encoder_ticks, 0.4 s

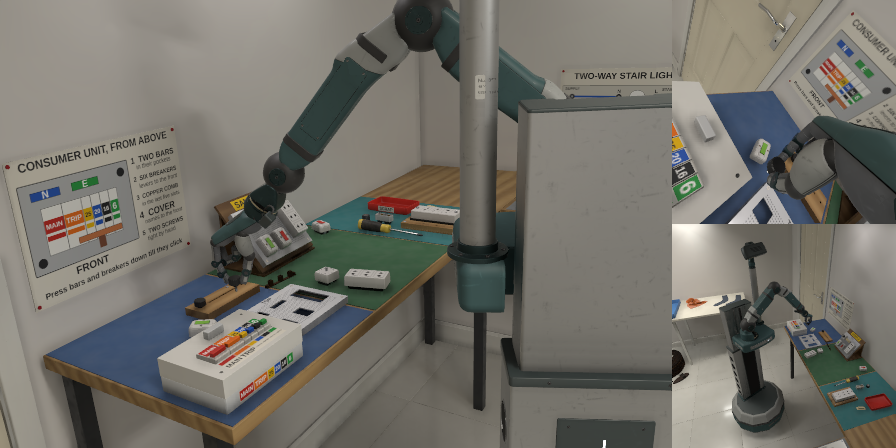R joints -83 41 99 2 -2, 124 619 128, 2 1 -100, 10 100 1, 8, tips 15 31 124, 16 64 125, 7 45 62. Torso joints 689. Base. Camera -953 240 586, 94 15 -31, 14 -99 -6
1106,2515,3175,2076,2025,8,15,31,124,16,64,125,7,45,62,689,0,0,2048

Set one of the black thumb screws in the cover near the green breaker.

1075,2494,3215,2062,2030,0,17,49,118,18,46,119,7,45,62,689,0,0,2048
